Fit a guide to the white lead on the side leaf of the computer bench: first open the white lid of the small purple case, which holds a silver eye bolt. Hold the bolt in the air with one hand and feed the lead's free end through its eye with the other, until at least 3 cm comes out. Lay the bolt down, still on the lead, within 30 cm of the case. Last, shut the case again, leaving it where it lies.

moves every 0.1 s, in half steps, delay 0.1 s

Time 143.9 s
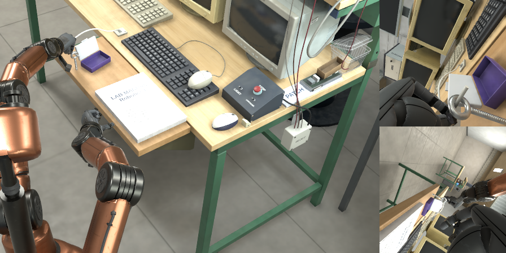C545 R450824573555542572422497562035t513506605i513572605m505537562r492534555e474767464 L409831666498588548454541422000t512466605i514458605m505462553r492464547e386786551

L490498503502502499500
L494498502
hold
hold
hold
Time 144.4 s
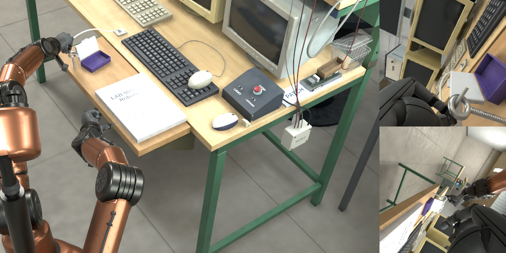C545 R450824573555542572422497562035t513506605i513572605m505537562r492534555e474767464 L407831667499587549453542423000t512466605i514458605m505462553r492464547e384787551

hold
hold
hold
hold
hold
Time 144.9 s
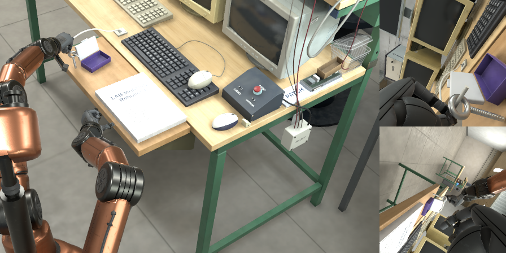C545 R450824573555542572422497562035t513506605i513572605m505537562r492534555e474767464 L407831667499587549453542423000t512466605i514458605m505462553r492464547e384787551

hold
hold
hold
hold
hold
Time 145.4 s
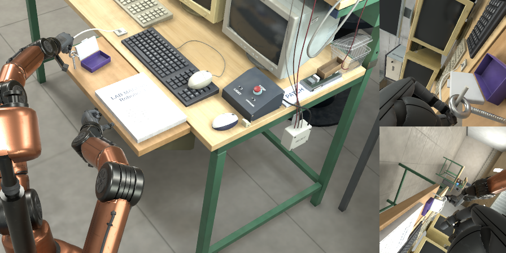C545 R450824573555542572422497562035t513506605i513572605m505537562r492534555e474767464 L407831667499587549453542423000t512466605i514458605m505462553r492464547e384787551

hold
hold
hold
hold
hold
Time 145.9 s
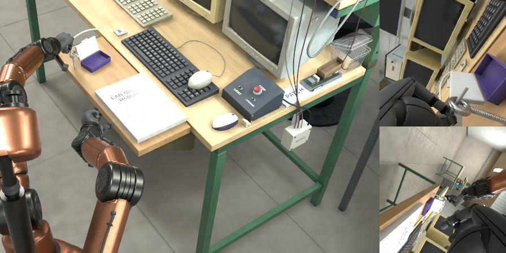C545 R450824573555542572422497562035t513506605i513572605m505537562r492534555e474767464 L407831667499587549453542423000t512466605i514458605m505462553r492464547e384787551

hold
hold
hold
hold
hold
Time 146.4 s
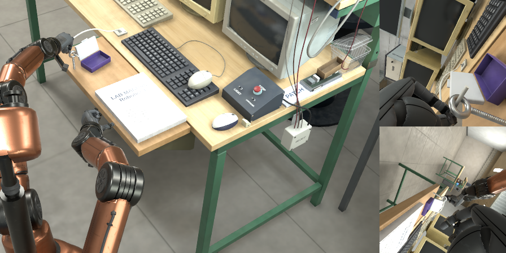C545 R450824573555542572422497562035t513506605i513572605m505537562r492534555e474767464 L407831667499587549453542423000t512466605i514458605m505462553r492464547e384787551

hold
hold
hold
hold
hold
